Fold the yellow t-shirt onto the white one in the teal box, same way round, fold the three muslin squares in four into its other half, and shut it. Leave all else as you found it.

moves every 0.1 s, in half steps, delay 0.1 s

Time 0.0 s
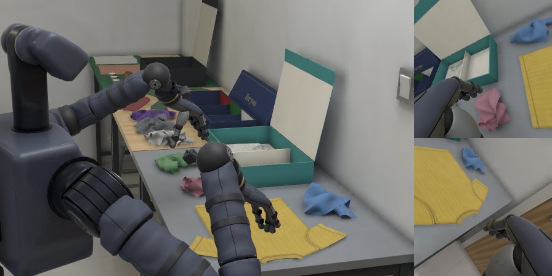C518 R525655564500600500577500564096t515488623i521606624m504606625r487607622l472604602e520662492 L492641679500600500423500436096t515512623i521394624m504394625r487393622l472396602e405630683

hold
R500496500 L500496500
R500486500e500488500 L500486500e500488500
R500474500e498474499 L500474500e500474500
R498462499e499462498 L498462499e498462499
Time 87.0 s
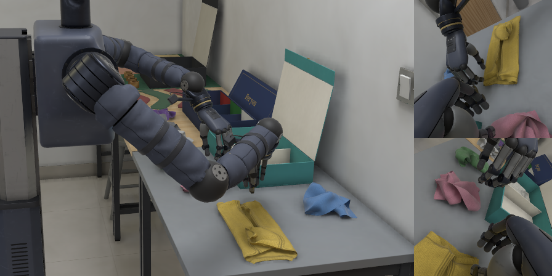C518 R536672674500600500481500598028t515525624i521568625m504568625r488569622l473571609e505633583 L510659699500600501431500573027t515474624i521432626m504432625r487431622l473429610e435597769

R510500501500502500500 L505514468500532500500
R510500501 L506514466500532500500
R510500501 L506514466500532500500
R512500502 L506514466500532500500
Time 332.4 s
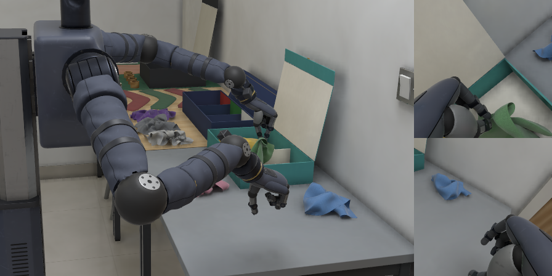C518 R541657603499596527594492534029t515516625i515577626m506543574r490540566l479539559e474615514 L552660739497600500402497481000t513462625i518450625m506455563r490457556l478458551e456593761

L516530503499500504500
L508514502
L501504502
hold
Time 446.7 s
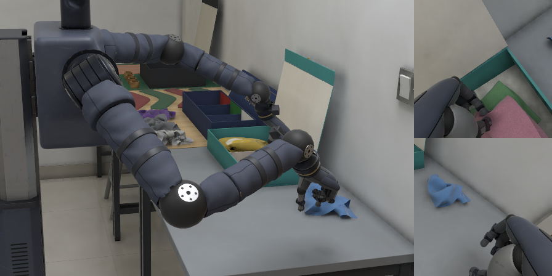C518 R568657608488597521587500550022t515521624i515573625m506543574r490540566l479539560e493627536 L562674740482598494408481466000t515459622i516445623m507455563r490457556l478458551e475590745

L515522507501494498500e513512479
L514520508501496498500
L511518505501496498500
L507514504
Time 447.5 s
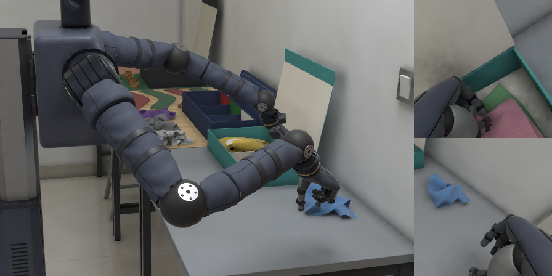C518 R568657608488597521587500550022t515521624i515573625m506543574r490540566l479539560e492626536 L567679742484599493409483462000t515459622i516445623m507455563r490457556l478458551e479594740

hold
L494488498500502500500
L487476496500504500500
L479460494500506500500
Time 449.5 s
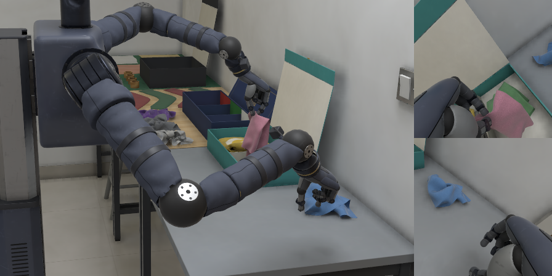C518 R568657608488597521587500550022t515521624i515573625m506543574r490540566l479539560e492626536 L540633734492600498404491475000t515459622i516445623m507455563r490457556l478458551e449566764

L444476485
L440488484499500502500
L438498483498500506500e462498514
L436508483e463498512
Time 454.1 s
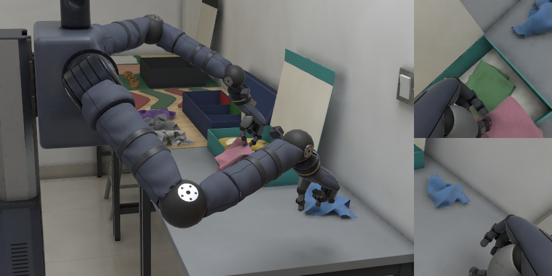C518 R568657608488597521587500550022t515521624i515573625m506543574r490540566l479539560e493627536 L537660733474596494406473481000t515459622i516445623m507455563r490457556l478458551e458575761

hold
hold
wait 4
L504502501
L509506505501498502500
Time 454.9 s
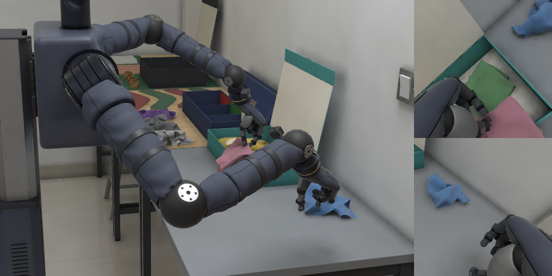C518 R568657608488597521587500550022t515521624i515573625m506543574r490540566l479539560e493627536 L538660733474596494406473481000t515459622i516445623m507455563r490457556l478458551e458575760

L515510507
L517512507500498500500
L518514510500496500500
L518514510
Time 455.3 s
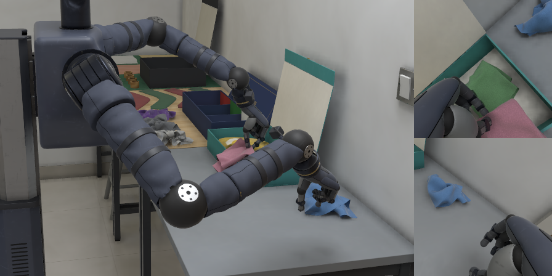C518 R568657608488597521587500550022t515521624i515573625m506543574r490540566l479539560e493627536 L541663735473596494406472478000t515459622i516445623m507455563r490457556l478458551e461577759

L519514508500496500500
L519514508
L518514510501496498500
L516516509
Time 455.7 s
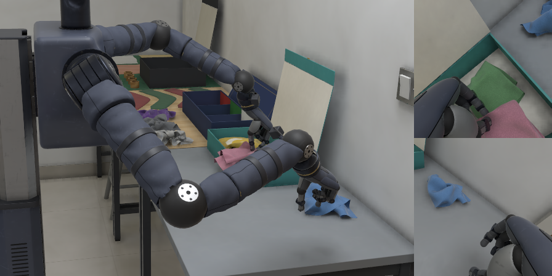C518 R568657608488597521587500550022t515521624i515573625m506543574r490540566l479539560e492627536 L545666737473596493407472476000t515459622i516445623m507455563r490457556l478458551e464580756

L516516509501498498500
L516514509501496498500
L513512506
L510508503501498498500
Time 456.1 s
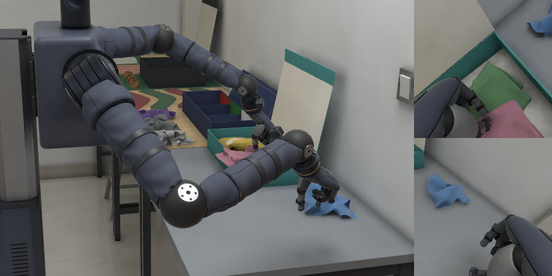C518 R568657608488597521587500550022t515521624i515573625m506543574r490540566l479539560e492627536 L548669739474596493407473474000t515459622i516445623m507455563r490457556l478458551e467582754

L506504502
hold
hold
hold
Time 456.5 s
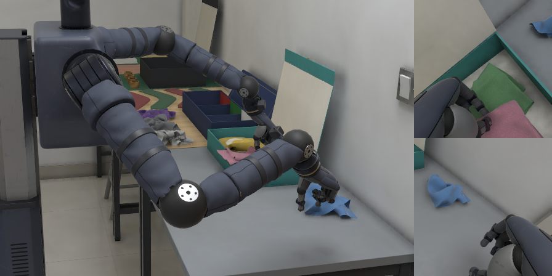C518 R568657608488597521587500550022t515521624i515573625m506543574r490540566l479539560e492627536 L549670739475597493407474474000t515459622i516445623m507455563r490457556l478458551e467583754

hold
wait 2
L502504499
L507508498
L511512497501498498500
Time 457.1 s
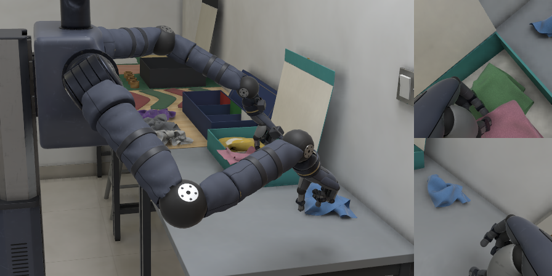C518 R568657608488597521587500550022t515521624i515573625m506543574r490540566l479539560e493627536 L549670739475597493407474474000t515459622i516445623m507455563r490457556l478458551e468584753

L515514498
L517516499501498498500
L520514498501498498500
L520512498501498496500
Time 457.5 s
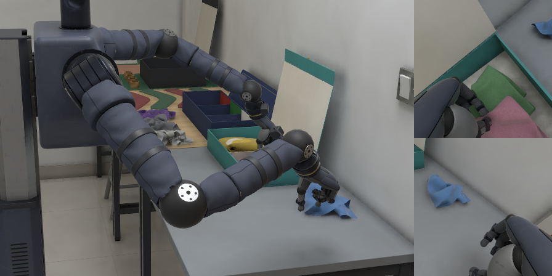C518 R568657608488597521587500550022t515521624i515573625m506543574r490540566l479539560e493627536 L553674738476597493407475472000t515459622i516445623m507455563r490457556l478458551e471586751

L521510500e513502483
L520508502501498496500
L520508502
L520508502501498496500
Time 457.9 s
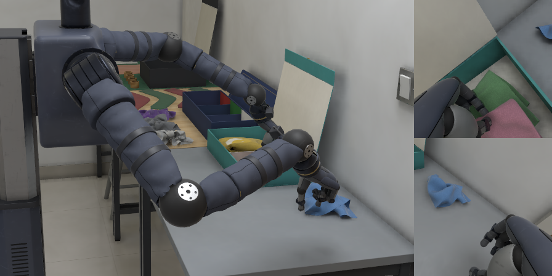C518 R568657608488597521587500550022t515521624i515573625m506543574r490540566l479539560e492626536 L557676739478597493407477471000t515459622i516445623m507455563r490457556l478458551e474588747

L522506503
L524506503501498496500
L522508503501498496500
L522508504503498497500
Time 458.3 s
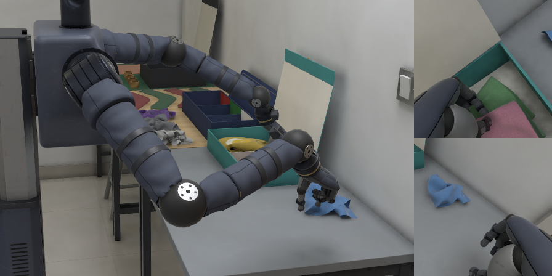C518 R568657608488597521587500550022t515521624i515573625m506543574r490540566l479539560e492626536 L562677739481598494407479470000t515459622i516445623m507455563r490457556l478458551e477591743

L522506504504498495500
L517506505
L511504503
L506502502
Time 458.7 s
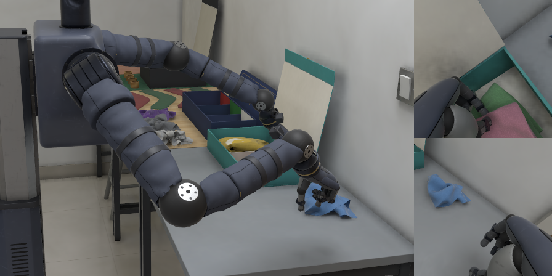C518 R568657608488597521587500550022t515521624i515573625m506543574r490540566l479539560e492626536 L566679740483598495407482468000t515459622i516445623m507455563r490457556l478458551e479593740

hold
hold
hold
L500498500t501494498i501506498m500501501r500500501
L500496500t501504500i500497500m500502504r500501502l501502502
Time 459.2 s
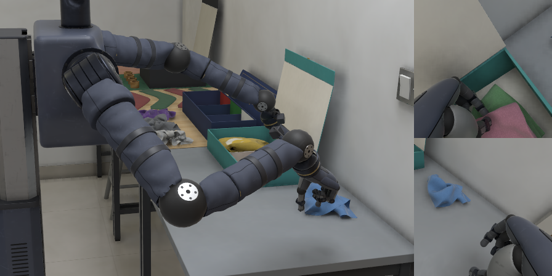C518 R568657608488597521587500550022t515521624i515573625m506543574r490540566l479539560e492626536 L567679740483598495407482468000t515459622i516444624m507455563r490457556l478458551e479594740

L499494502t500515502i499487502m500500506r500502505l501501505
L499494502t500519502i499484502m500501506r500502508l500502505
L502494501r500501507l500501503
L502494499m500500502l500500502
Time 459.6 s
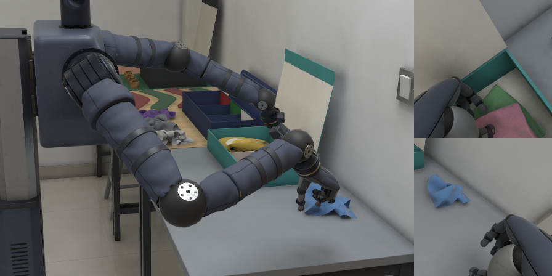C518 R568657608488597521587500550022t515521624i515573625m506543574r490540566l479539560e492626536 L567678740483598495407482468019t515476624i516429625m507457570r490460564l478460556e479593740

L501494498m499500505r500500502l500500502
L500496500
Lm500500502l500500502
Lm500500501
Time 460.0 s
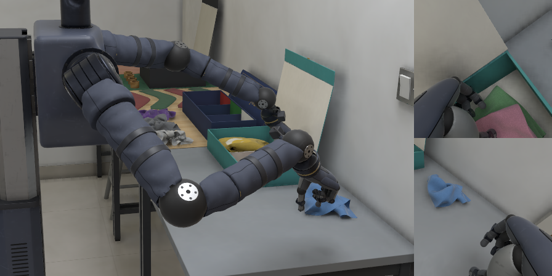C518 R568657608488597521587500550022t515521624i515573625m506543574r490540566l479539560e492626536 L567677740483598495407482468022t515479624i516428626m506457574r490460566l478460559e479593740

Ll501500501
Ll501501501
L498496499
L498486499499500496500
L498472499500502494500
L497456497501504490500
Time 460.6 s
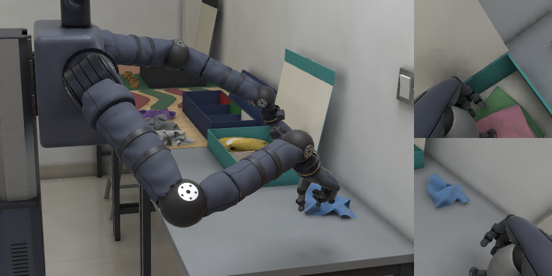C518 R568657608488597521587500550022t515521624i515573625m506543574r490540566l479539560e492626536 L567674740485599495406485469022t515479624i516428626m506457574r490460566l479461560e477590743

L496442493503508489500e478452531
L495436490503512489500
L497436482502518488500
L497440476502520488500
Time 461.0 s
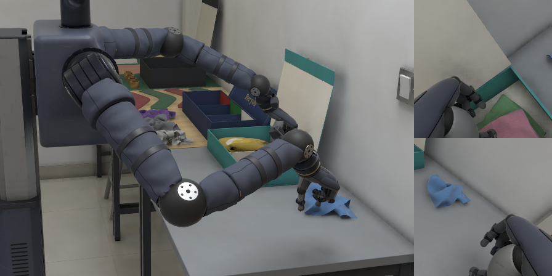C518 R568657608488597521587500550022t515521624i515573625m506543574r490540566l479539560e492626536 L567661738494600498403494477022t515479624i516428626m506457574r490460566l479461560e473581749

L499444470502522488500
L500454465501522490500
L500462458501524490500e491480508
L501470448501524490500e493480504
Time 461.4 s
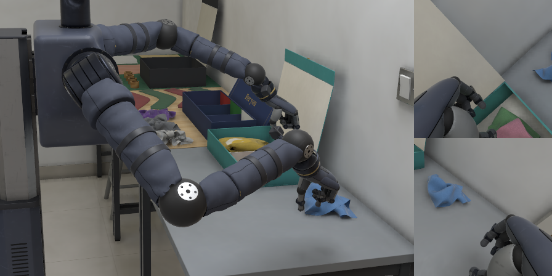C518 R568657608488597521587500550022t515521624i515573625m506543574r490540566l479539560e492626536 L567651730502600500400502494022t515479624i516428626m506457574r490460566l479461560e469577753

L500474444499524489500
L501484450498520493500
L501488463499514496500
L501496477
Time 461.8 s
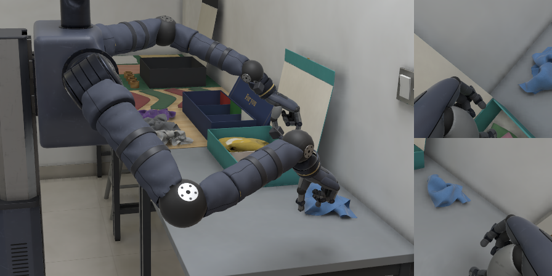C518 R568657608488597521587500550022t515521624i515573625m506543574r490540566l479539560e492626536 L567647720508600499401508508022t515479624i516428626m506457574r490460566l479461560e469575752

L500498492501502498500
L500500500
hold
L500500500t500496500i500504500
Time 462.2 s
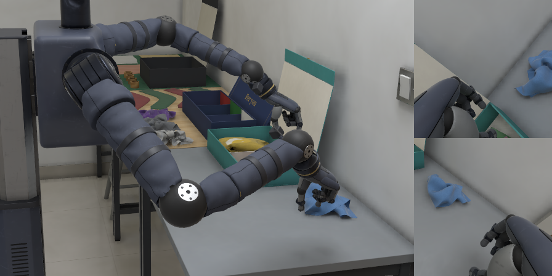C518 R568657608488597521587500550022t515521624i515573625m506543574r490540566l479539560e492626536 L567647719509600499401509509022t515479624i516428626m506457574r490460566l479461560e469575752

L502504488t500497500m500499499
L504510472499500502500t500492499i500508498m500500498r500500498l500500498
L508516454t500499500i500502500m500499500r499500500l500500499
L511520443499500502500t500495499i500506499m500500499r500500499
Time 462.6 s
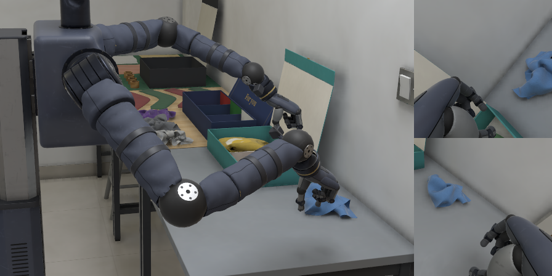C518 R568657608488597521587500550022t515521624i515573625m506543574r490540566l479539560e492626536 L568649714508600499401508509013t515473624i516434625m506457573r490460565l479461559e472576750

L512524439501500502500t500502501i500498501m500500501r500500501l500500501e534506464
L514526440501500502500i499499500m500500501
L514526440501500502500t500501501
L514528441499500504500
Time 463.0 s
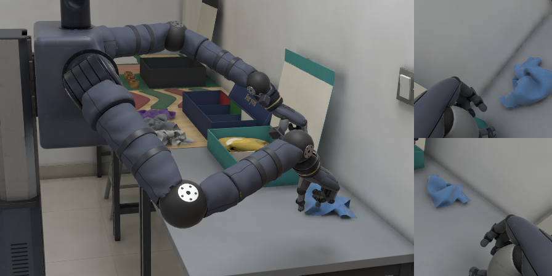C518 R568657608488597521587500550022t515521624i515573625m506543574r490540566l479539560e492627536 L571654701506600499401506509015t515475625i515433625m506457574r490460566l479461559e479579742

L516530440
L521530437
L524532436e534520443
L523532438500500500500
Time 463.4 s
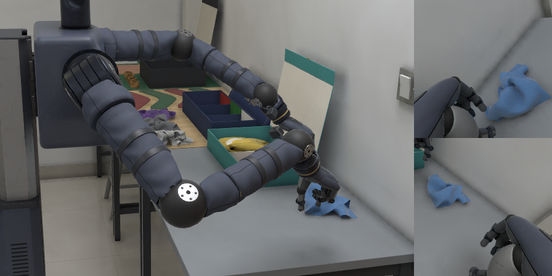C518 R568657608488597521587500550022t515521624i515573625m506543574r490540566l479539560e492627536 L575661688504600499401505509014t515474625i515433625m506456574r490460566l479461560e486584732

L522534442
L521538450502500501500
L517542463
L512548474500500500500
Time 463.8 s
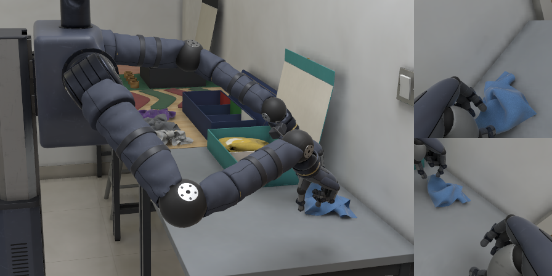C518 R568657608488597521587500550022t515521624i515573625m506543574r490540566l479539560e492626536 L580669677504600499400504509014t515473625i515433625m506456574r490460566l479461560e491590720

L510554482
L506558487
L502554492e504532468
L503540497e501524475
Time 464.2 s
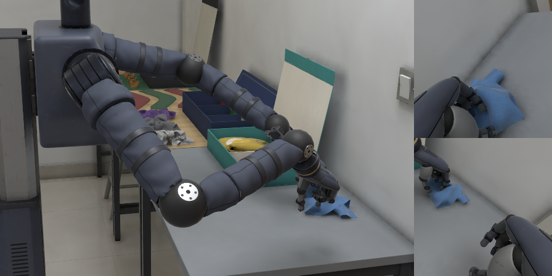C518 R568657608488597521587500550022t515521624i515573625m506543574r490540566l479539560e492626536 L581681674503600499400503509014t515473625i515433625m506456574r490460566l479461560e492599712

L502522501
hold
hold
hold
hold
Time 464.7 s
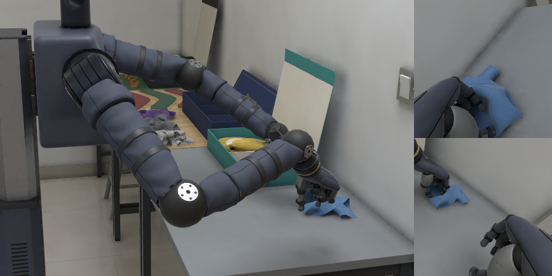C518 R568657608488597521587500550022t515521624i515573625m506543574r490540566l479539560e492626536 L581684674504600499401504509014t515473625i515433625m506456574r490460566l479461560e491601711

L500500500
L500504500
L500506500
L500508500
L500506500
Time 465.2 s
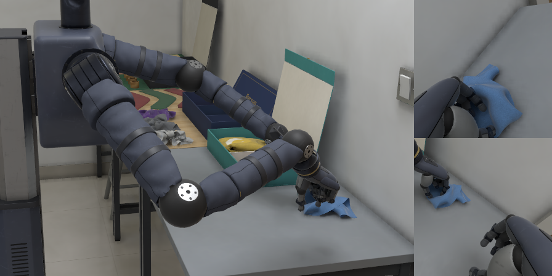C518 R568657608488597521587500550022t515521624i515573625m506543574r490540566l479539560e492626536 L581685674504600499400504509014t515473625i515433625m506456574r490460566l479461560e491602710

L500508500
L500508500
hold
L500510500t500496499i500502500
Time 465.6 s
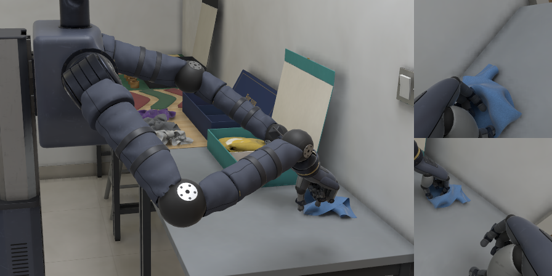C518 R568657608488597521587500550022t515521624i515573625m506543574r490540566l479539560e492626536 L581685674504600499400504509014t515473625i515433625m506456574r490460566l479461560e491602710

Lt501491498i501507499m500500499r500499498l500500499
Lt502486496i502512497m500500497r500500497l501500497
Lt502486497i502512497m500500497r500500497
Lt501491498m500500497r500500497l501499497
L500504500500500500500t500495499i500504499m500500497r500500497
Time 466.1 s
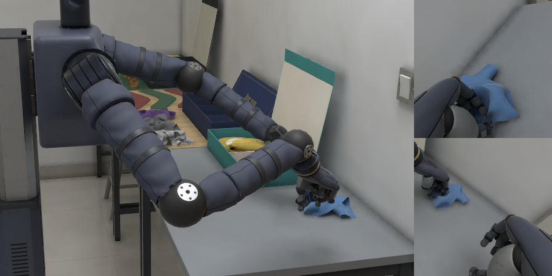C518 R568657608488597521587500550022t515521624i515573625m506543574r490540566l479539560e492627536 L581686674504600499400504509000t516460621i517445623m506456571r490460563l479461557e491602709

L500506500t500495499i500505499m500500497r500500497l500500498
Lt500497500i500503499m500500497r500500497l500500498
L499508502t500499501i500501500m500500497l500500498
Lt500501501i500500501m500500497r500499498l500499498
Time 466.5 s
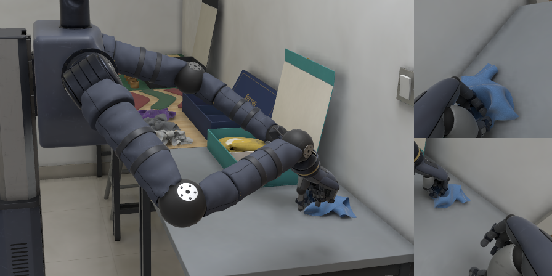C518 R568657608488597521587500550022t515521624i515573625m506543574r490540566l479539560e492626536 L581686674504600499400504509000t516459622i516444623m506456567r490460559l479460554e491603709

Lt500500501i500501500
Lt500501501i500501500m500499499r500499499l500499499
Lt500496499i501505498r499499500
Lt501492497i502509497r499498499
L499508502i502510497m500500499
Lm500500498r500499499l500499499
Lt500492497
Lt500491497i501510496r500500499
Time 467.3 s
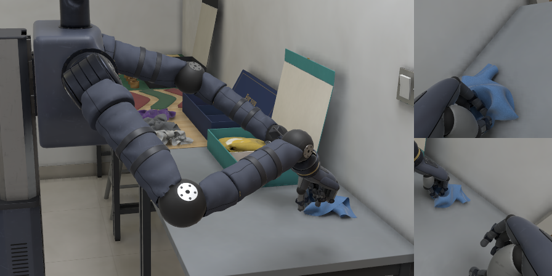C518 R568657608488597521587500550022t515521624i515573625m506543574r490540566l479539560e492626536 L581686674504600499400504509000t516459623i517445624m506455563r490457556l478458551e491603709

L498506499
hold
Lr500499499
L498508501
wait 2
R496498501504502501500 L498494501500498500500
R491496503508504500500 L494476500501498498500
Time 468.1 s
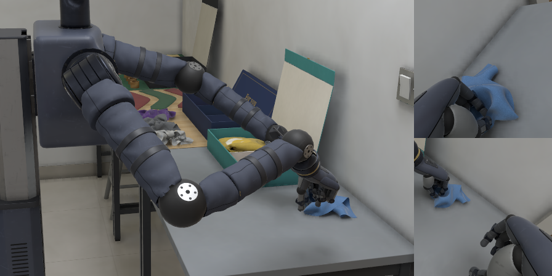C518 R568657608488597522587500549022t515521624i515573625m506543574r490540566l479539560e492627536 L581685674504600499400504509000t516459623i517444624m506455563r490457556l478458551e491602710

R482492503513506500500 L492454500501496496500
R475488505515506500500 L488438498501494496500
R475486507516506501500 L484432497500494494500
R477488508516506501500 L480434498500494492500e497454539
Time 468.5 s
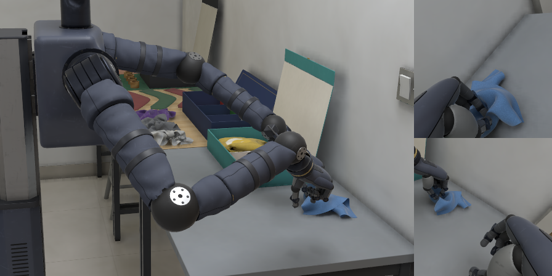C518 R564655610489594533589495545022t515521624i515573625m506543574r490540566l479539560e487628533 L579674673507600500400507505000t516459623i517444624m506455563r490457556l478458551e491594718

R477488508516504501500 L477438499500494492500e493454538
R476486509516504501500 L475438501500492492500e491460535
R476486509516504501500 L468438501498492491500e489464536
R476488511516504501500 L465438500498492491500
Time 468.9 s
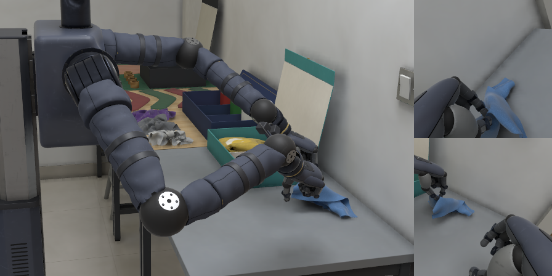C518 R559652612490589544590490541022t515521624i515573625m506543574r490540566l479539560e482629530 L574660674514599500401514499000t516459623i517444624m506455563r490457556l478458551e489585726

R476488511516504503500 L464438502500494492500
R478488512516504503500 L464442502500494492500
R478488512516504501500 L462444501500492492500
R477488514516504501500 L461444499500492492500e487470521
